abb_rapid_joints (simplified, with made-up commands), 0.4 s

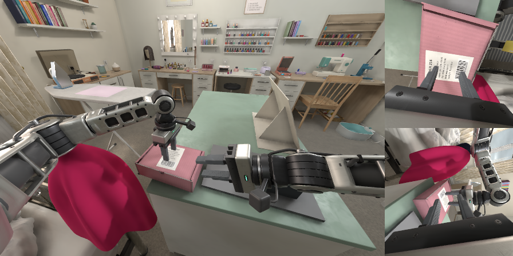R joints 101 41 -116 127 54 -1 -59, 351 57 176, 10 93 -36, 4 36 93, 40. L joints 73 46 -69 102 80 -100 -41, 449 208 95, 0 0 -100, -100 7 0, 50. Torso joints 361. Base. Head 16 34. Camera 125 24 453, 80 23 -56, 27 -96 0
T_ROB_R: MoveAbsJ [100.8,40.9,-115.9,126.5,54.1,-1.4,-58.6], v10, fine, tool0;
T_ROB_R: g_MoveTo 40.3;
T_ROB_L: MoveAbsJ [72.8,45.9,-69.5,102.0,80.1,-100.2,-40.9], v10, fine, tool0;
T_ROB_L: g_MoveTo 50.4;
Set_torso [361.4];
Set_base [0.0,0.0,0.0];
Set_head [15.9,34.0];

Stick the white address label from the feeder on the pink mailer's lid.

T_ROB_R: MoveAbsJ [100.7,40.9,-115.9,126.5,54.0,-1.5,-58.6], v10, fine, tool0;
T_ROB_L: MoveAbsJ [71.7,45.8,-70.0,101.7,79.0,-99.0,-41.2], v30, fine, tool0;
